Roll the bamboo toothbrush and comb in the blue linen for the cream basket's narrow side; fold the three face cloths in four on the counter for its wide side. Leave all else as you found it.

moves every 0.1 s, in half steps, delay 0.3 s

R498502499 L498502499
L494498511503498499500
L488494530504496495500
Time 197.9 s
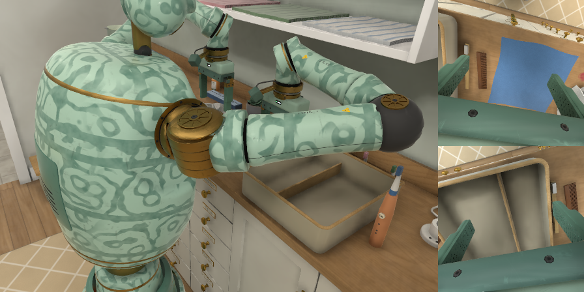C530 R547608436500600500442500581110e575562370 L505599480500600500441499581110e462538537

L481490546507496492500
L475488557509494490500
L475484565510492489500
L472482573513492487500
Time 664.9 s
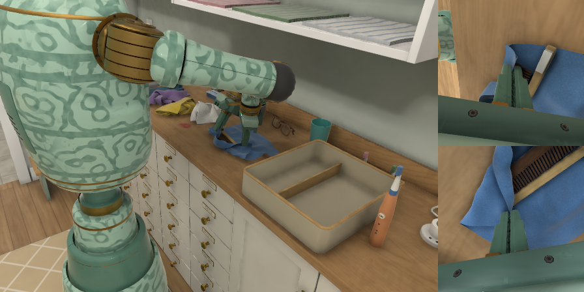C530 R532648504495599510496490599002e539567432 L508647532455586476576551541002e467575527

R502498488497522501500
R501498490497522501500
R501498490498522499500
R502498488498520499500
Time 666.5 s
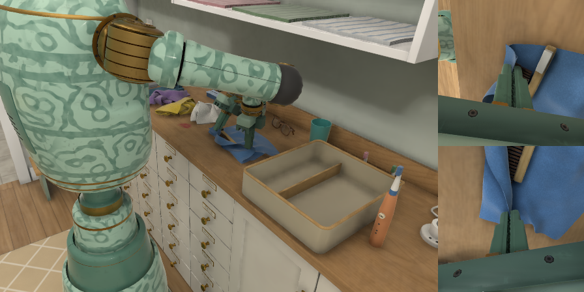C530 R534645494500600505555496584002e541566425 L508647532455586476576551541002e467575527

R502500488498514499500
R501500490498514499500
R502502488498514499500
R502502488498516499500
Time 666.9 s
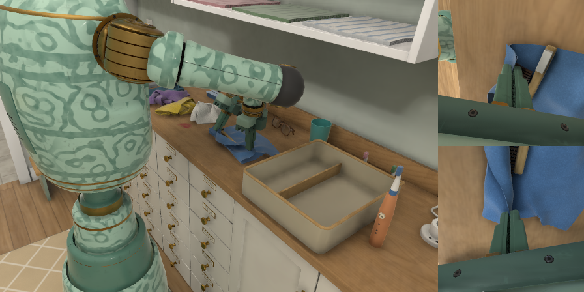C530 R535644492501600504565497576002e541566422 L508647532455586476576551541002e467575527

R500500487497514501500
R500500487497514501500
R502502488498514499500
R502502488498514499500
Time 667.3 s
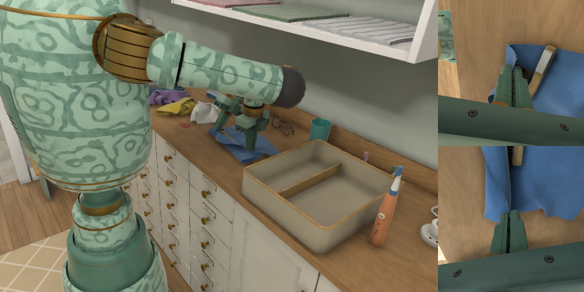C530 R535644489501600502573498568002e542566420 L508647532455586476576551541002e467575527

R502500488498514499500
R500500487500514500500
R500502487500512500500
R501502490498512499500
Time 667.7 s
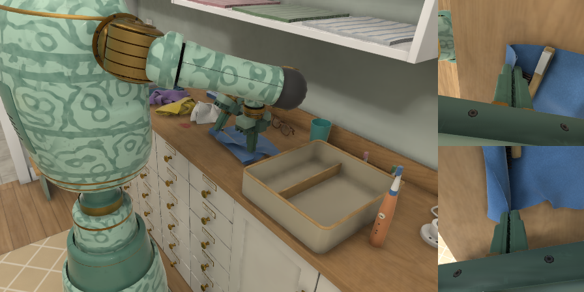C530 R536644487501600501579499561002e542566419 L508647532455586476576551541002e467575527

R500502494
hold
hold
hold
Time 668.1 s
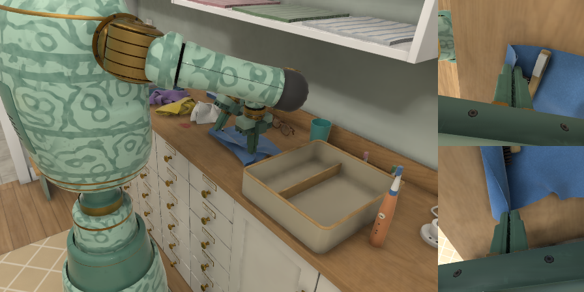C530 R536644485501600500584499554002e542566417 L508647532455586476576551541002e467575527

L501508490501500496510e469540536
L500504494506498489512e437578566
L496498505510494482500
L496494507511492480500
L497490501511496480500
